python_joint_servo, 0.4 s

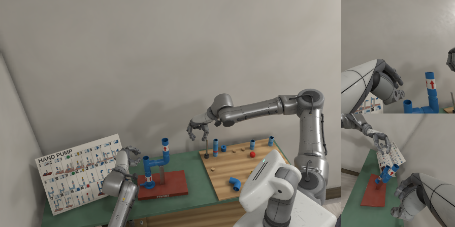R joints 88 78 -84 116 82 -46 30, 661 -249 320, 1 0 -100, 83 56 1, 31, tips 15 28 135, 25 74 135, 7 75 136, -11 43 71. L joints 47 38 -41 98 50 -21 42, 764 31 299, 25 -76 -59, -76 22 -61, 12, tips 16 -37 134, 26 -64 135, 6 -65 135, -11 -44 71. Torso joints 721. Base. Camera -209 504 1300, 67 -46 -58, -60 -80 -6
right.servo_j([1.534, 1.359, -1.470, 2.028, 1.433, -0.798, 0.520])
right.gripper.move(0.031)
right.move_thumb(0.015, 0.028, 0.135)
right.move_index(0.025, 0.074, 0.135)
right.move_middle(0.007, 0.075, 0.136)
right.move_ring(-0.011, 0.043, 0.071)
left.servo_j([0.814, 0.670, -0.720, 1.707, 0.864, -0.362, 0.736])
left.gripper.move(0.012)
left.move_thumb(0.016, -0.037, 0.134)
left.move_index(0.026, -0.064, 0.135)
left.move_middle(0.006, -0.065, 0.135)
left.move_ring(-0.011, -0.044, 0.071)
torso.move(0.721)
base.move(0.000, 0.000, 0.000)

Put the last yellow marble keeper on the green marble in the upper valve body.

right.servo_j([1.392, 1.539, -1.483, 2.113, 1.480, -0.672, 0.308])
right.move_thumb(0.014, 0.028, 0.135)
right.move_ring(-0.011, 0.044, 0.071)
left.move_thumb(0.016, -0.036, 0.134)
left.move_index(0.026, -0.065, 0.136)
left.move_ring(-0.011, -0.044, 0.070)
